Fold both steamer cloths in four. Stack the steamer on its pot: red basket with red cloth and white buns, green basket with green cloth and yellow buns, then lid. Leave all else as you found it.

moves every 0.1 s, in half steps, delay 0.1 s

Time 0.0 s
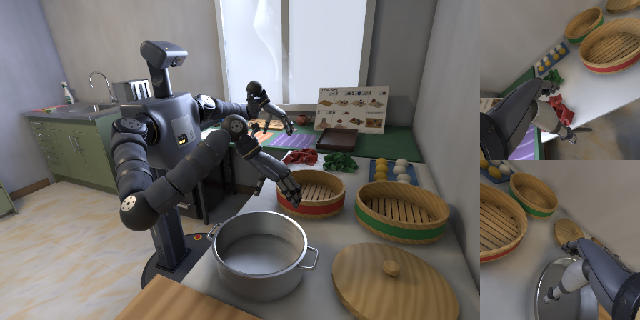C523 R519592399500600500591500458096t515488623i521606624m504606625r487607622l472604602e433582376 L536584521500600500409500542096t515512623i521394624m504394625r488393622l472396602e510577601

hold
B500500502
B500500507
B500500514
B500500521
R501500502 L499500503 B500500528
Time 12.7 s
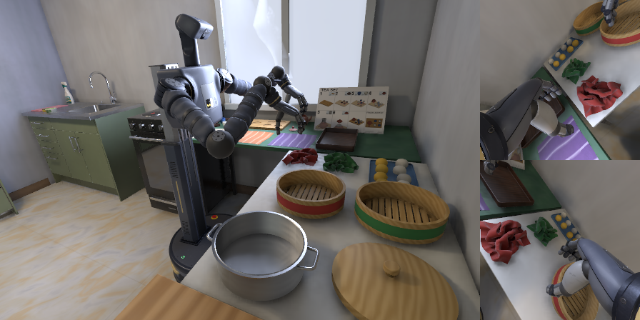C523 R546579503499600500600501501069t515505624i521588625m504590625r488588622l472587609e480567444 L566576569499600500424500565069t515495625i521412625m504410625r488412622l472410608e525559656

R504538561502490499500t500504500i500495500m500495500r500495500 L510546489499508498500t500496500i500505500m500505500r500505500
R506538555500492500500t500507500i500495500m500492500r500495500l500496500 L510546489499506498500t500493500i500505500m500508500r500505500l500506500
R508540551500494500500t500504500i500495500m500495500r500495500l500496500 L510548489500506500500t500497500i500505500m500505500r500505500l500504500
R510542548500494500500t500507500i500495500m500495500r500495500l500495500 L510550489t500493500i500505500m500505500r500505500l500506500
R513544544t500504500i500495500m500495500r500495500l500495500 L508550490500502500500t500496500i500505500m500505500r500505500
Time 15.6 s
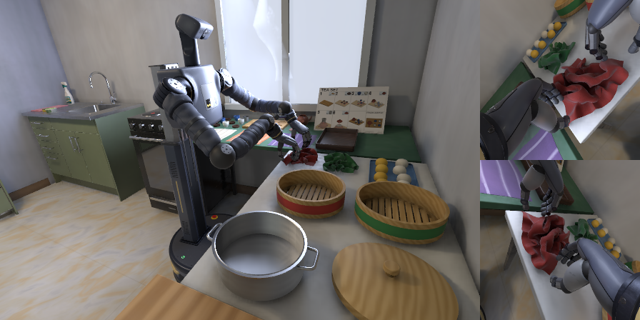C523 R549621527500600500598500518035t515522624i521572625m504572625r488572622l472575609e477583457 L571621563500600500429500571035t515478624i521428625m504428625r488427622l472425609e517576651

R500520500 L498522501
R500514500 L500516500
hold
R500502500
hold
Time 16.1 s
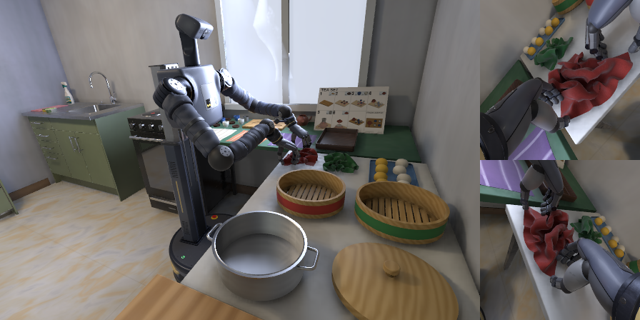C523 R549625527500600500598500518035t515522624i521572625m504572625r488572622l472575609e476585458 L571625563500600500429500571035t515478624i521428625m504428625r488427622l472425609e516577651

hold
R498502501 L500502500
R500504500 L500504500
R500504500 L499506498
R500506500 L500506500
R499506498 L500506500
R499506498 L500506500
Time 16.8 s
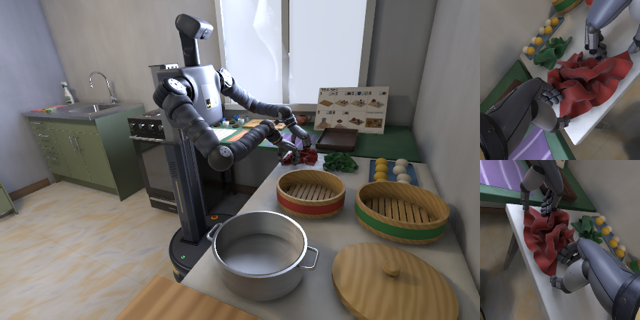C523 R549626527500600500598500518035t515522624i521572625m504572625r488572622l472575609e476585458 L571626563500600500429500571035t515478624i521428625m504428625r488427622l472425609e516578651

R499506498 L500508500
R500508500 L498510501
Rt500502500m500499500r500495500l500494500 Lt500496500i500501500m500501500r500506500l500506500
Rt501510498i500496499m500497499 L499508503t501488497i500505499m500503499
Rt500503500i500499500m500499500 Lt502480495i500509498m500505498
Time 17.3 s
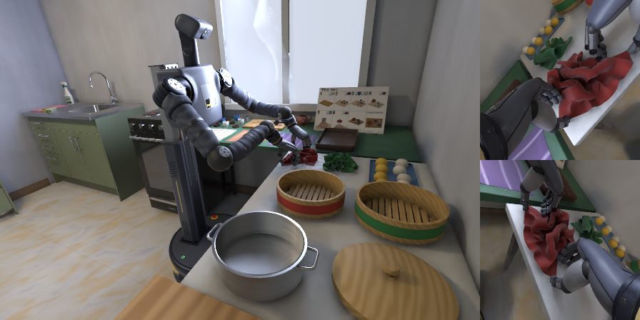C523 R549626527501600500598499518034t515523624i521571625m504572625r488570622l472572609e475585458 L571626563500600499429501571034t515478624i521429625m504429625r488430622l472428609e516578651

Rt501510498i500495499m500497499r500498500 Lt502480495i500510498m500505499r500503500l501503500
R497506499t501516496i500491499m500495499r500498500l500499500 Lt500490498i500506500
Rl500498500 Lt499501501i500501501r500503500l500503500
Rt500507499m500496500r500497500l500497500 L500506500t499506502m500502500r500504500l500504500
Rt500498501r500496500l500496500 L500508500t499507503i500498501m500502501r500504500l500504500
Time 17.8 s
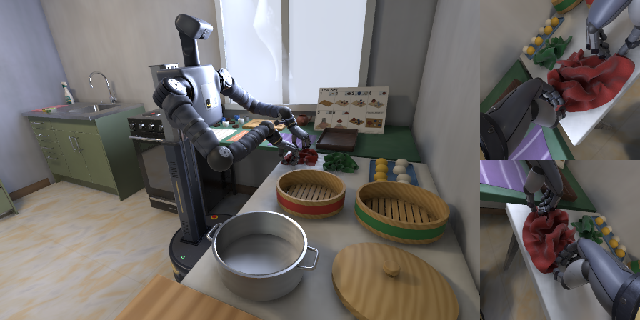C523 R549626527501600500598499518007t517542620i521562623m504566624r488566622l472568609e475585458 L571626563500600499429501571008t516459621i521439623m504434624r488436622l472433609e516578651

Rt499494502i500501501r500496500l500496500 Lt499506502i500497501m500501501l500503500
R500506500t499493502r500496500l500496500 Lt500505502r500502500l500502500
Rt499494502i500503501 Lr500502500l500502500
Rt500495502i500503502m500500501 Lt500504501
Rr500501500l500501500 Li500496501r499500500l500500501
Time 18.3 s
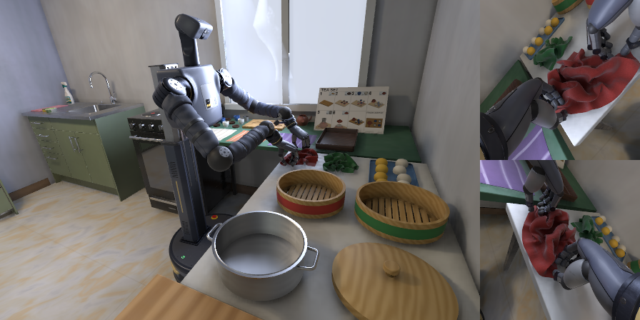C523 R549626527501600500598499518014t515533623i521561624m504564625r488560622l472562609e475585458 L571626563500600499429501571013t515466623i521439624m504436625r488440622l472438609e516578651

Rt500495501i500505502m500501501r500504500l500504500 L499508503t500506501i500495501m500498500r500496500l500496500
Rt500494501i500506501m500503500r500507500l500507500 Lt500507502i500494502m500497501r500493500l500493500
Rt500494501i501507501r500506500l500506500 Lt500507502r500493500l500493500
R501506497t500495501i501507501r500504500 Lt500507501i501495501
Rt500495501i501507502 L499508503t500507501i501495501l500498500
Rt499495501 Lt499507501i501495502m500499500
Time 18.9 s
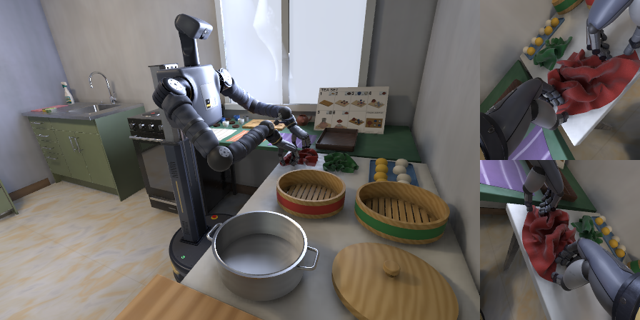C523 R549626527501600500598499518022t516529624i521564624m504567625r488568622l472569609e475585458 L571626563500600499429501571021t515471624i521435625m504433625r487432622l472430609e516578651

Rt499494501i500507502 Lt499506501i500495502
Rt500502500i500502501r500494500l500494500 Lt500498500i500498501m500501500r500506500l500506500
Rt500508499i500499500m500498500 Lt501490498i500502499m500503499
Rt501513497i500496499m500497499 Lt501485497i500504499m500504499
Rm500497499r500498500 L500508500i500505499r500502500l500502500
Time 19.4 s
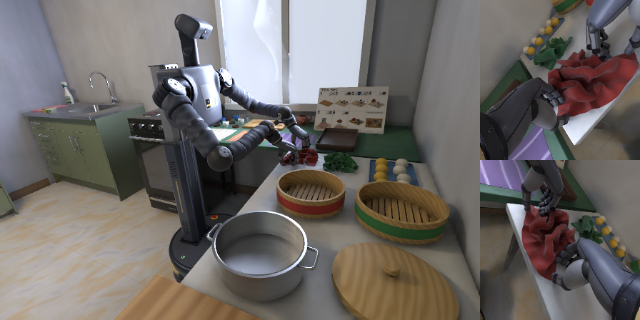C523 R549626527501600501598499518019t515531624i521564625m504566625r488563622l472564609e475585458 L571626563500600499429501571020t516469624i521435625m504435625r487437622l472435609e516578651

Rt501513496i499493499m500496499r500498500l500499500 Lt501487496i500507498m500504499
Ri500495499m500496499 Lt501486495i499508498m500505499r500502500l500502500
Rt501515493i500491497m500494498r500498500l500498500 L499506503t502482492i499510497m500507498r500502500l500502500
R498506501t501513494i500492497m500495499r500498500l501497500 L501506502t502486494r500503500l500503500
R498506501t501511496i499493498 Lt502487495
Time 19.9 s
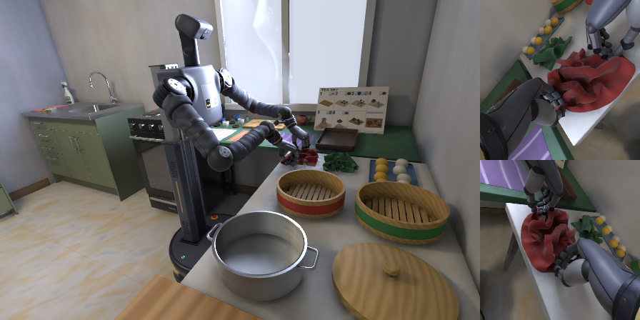C523 R549626527501600500598499518000t516545620i521558623m504559623r488560622l472562609e475585458 L571626563500600499429500571000t516456620i520441623m504440624r487440622l472438609e516578651

Rt501508497i499493498r500498500 L501508502t501490496i500507498r500502500l500502500
R500508500t501505499i500494499r500498500l500499500 Lt501493498i500506499m500503500r500502500l500502500
Rt501502500i500495499m500501501r500498500l500498500 Lt500496499i500504500
Rt501506498i500493498m500500501 Lt501489496i500507498m500504499
Rm500499500r500498500l500498500 L499508503t501489496i500507498m500505499r500502500l500502500
Rt502514494i499489497m500496499 Lt502482491i500511496m500507497
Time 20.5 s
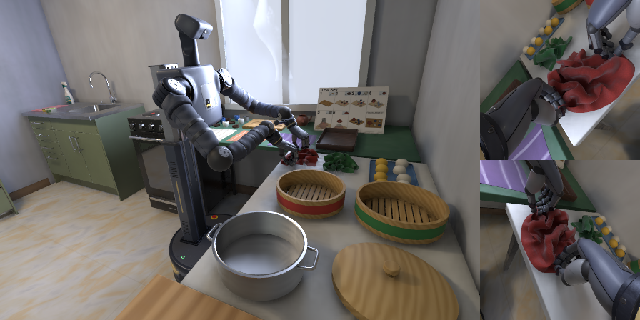C523 R549626527501600500598499518000t515546621i521558624m504557624r488556622l473558609e475585458 L571626563500600499429501571000t516457622i521442624m504441625r487444622l472442609e516578651

Rt503517491i499487495m500496498 Lt502480491i499512496
Rt503518491i499486495m500496499l500499500 Lt502479490i499514495m501507497r500501500
R499508498t504519491m500497499r500499500
Rt504518491 L501508502t503478489m501508497r500501500l501501500
Rt504519491i499485495m500497499r500498500l500499500 Li500515495r500501500
Rl500498500 Lr500501500l500502500
Ri500484494 Li499515494r500501500
Rt504520490m500496499r500499500 Lt502477488m500508496r500501500
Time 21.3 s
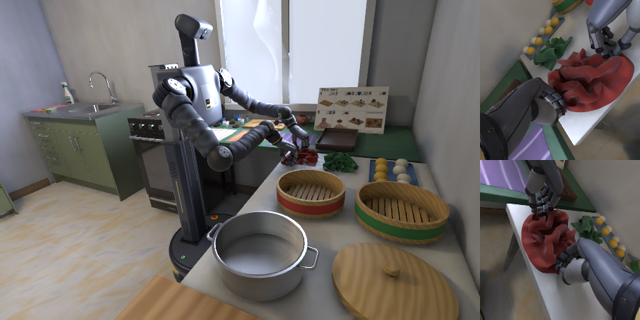C523 R549626527501600501598499518000t514547621i521557625m504554623r488553622l472555609e475585458 L571626563500600499429501571000t517457622i521442625m505443625r487446622l472445609e516578651

Rl500499500 Li499515494
Ri498485494r500499500
Ri497485494m501495498r500499500l500499500
hold
R499504498l500499500 L498504501
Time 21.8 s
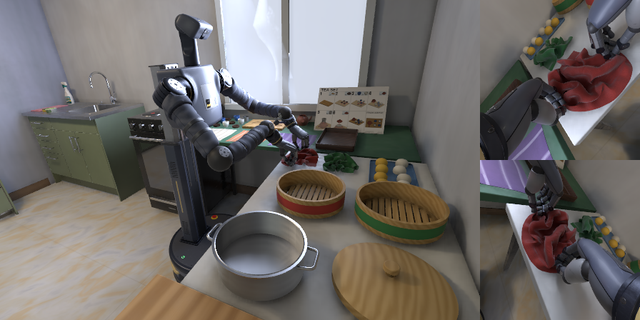C523 R549626527501600501598499518000t513549620i521556625m504554624r488552622l472554609e475585458 L571626563500600499429501571000t517457622i522442625m505443625r487447622l472445609e516578651

R498498497i499484494r500499500 L498496501
R499486494 L497484499
R496472493t506519490 L496470500t502477489
R493460493i499484493m500494497 L493460500
R491456489 L492456498
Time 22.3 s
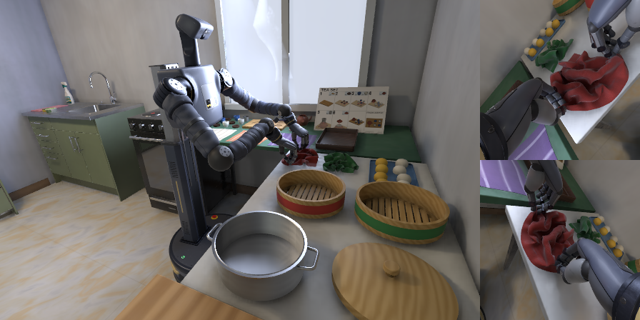C523 R548621526500600500598500518000t513549620i521556625m504554624r488551622l472553609e476584456 L570621563500600500429500571000t517456622i522441625m505443625r487447622l472445609e517576652

R492454486l500499500 L491454496i498516494m500508497r500501500l500501500
R491454485500502500500 L491454496
R489454486500504500500 L491454496t502477488
R488456484500506500500 L488454496500498500500i499517493m500508496
R487456482500506500500 L487454494t503476488
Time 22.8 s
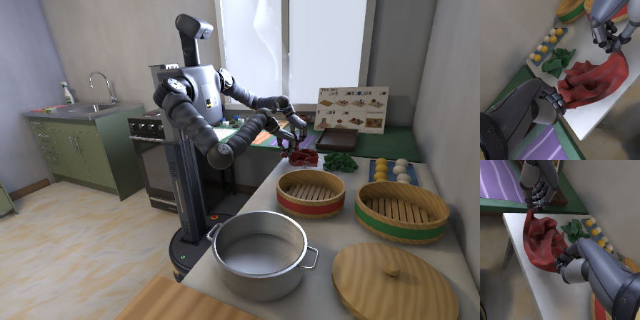C523 R545608522501600500599499515000t513549620i520556625m504554624r488551622l472552609e476580453 L568608562500600500429500570000t516456622i520441625m504444625r487448622l472446609e519573652

R487456482498508501500e507480484 L486456492500496500500
R486456481498510501500 L488456491
R486456478501512502500 L488458491500496500500
R484458477501512502500 L485458491500496500500
R484458477500514500500 L484458489500496500500
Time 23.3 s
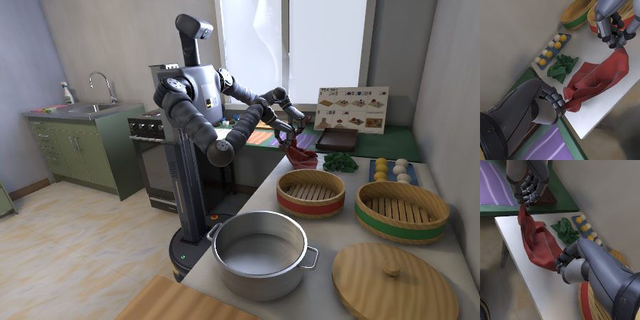C523 R542597516500600500600500506000t513549620i520556625m504554624r488551622l472552609e477576449 L564597560500600500427500568000t516456622i520441625m504444625r487448622l472446609e522571651

R484460477498516501500 L483458487501494502500
R484460474498516501500 L483460487501494502500
R483460473498518501500 L483462487500494500500
R480460470500520500500 L482462485500494500500
R481464472500520500500 L482464485503494501500
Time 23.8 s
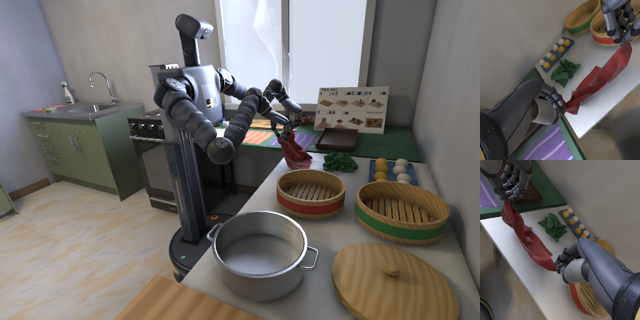C523 R537586509500600500600500490000t513549620i520556625m504554624r488551622l472552609e478573447 L560586557500600500423500564000t516456622i520441625m504444625r487448622l472446609e528571645

R482468474499518503500e506478487 L482468485503494501500
R486474478499514503500e508470483 L485476488500494500500
R491480485498512501500e507470481 L490482492
R492490491e504478488 L494488494500498500500
Re501492495
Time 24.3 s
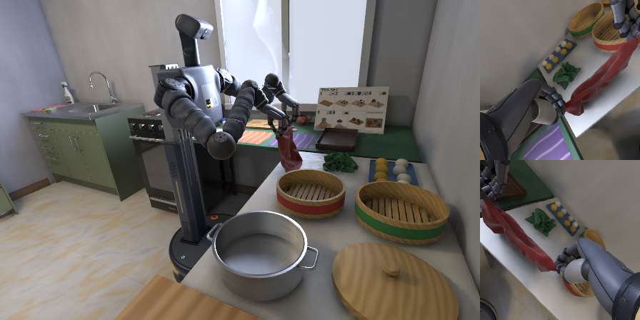C523 R533580504499600499598501478000t513549620i520556625m504554624r488551622l472552609e479567443 L556580554500600500420500560000t516456622i520441625m504444625r487448622l472446609e532570639

hold
hold
hold
R500498500
hold
hold
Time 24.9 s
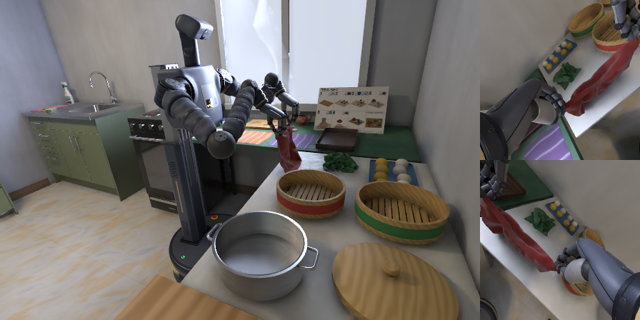C523 R533580504499600499598501478000t513549620i520556625m504554624r488551622l472552609e479567443 L556580554500600501420500560000t516456622i520441625m504444625r487448622l472446609e532570639

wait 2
R500492500502502499500e503490498 L498492501500498500500
R499482498502504499500e507478493 L498482501500496500500
R495470496500504500500e513464490 L497468499500496500500
R492462495500506500500e516452488 L496460500500496500500
R489456497500506500500e515446486 L492456502500494500500e523468491
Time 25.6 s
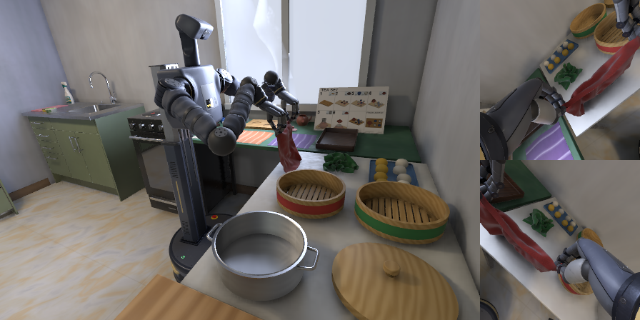C523 R533575504499600500597501476000t513549620i520556625m504554624r488551622l472552609e482560441 L556575554500600500419500558000t516456622i520441625m504444625r487448622l472446609e535568636

R486456499500506500500e513444487 L489456505500494500500e523456500
R484460500502506499500e512446488 L485460507500494500500i500518493r500501500e520452506
R482466502502506499500e507450489 L484468508e517456508
R480476503e505460492 L483476506499496503500e511464510
R477486505e503470493 L481484507m501508497l500501500e505472511
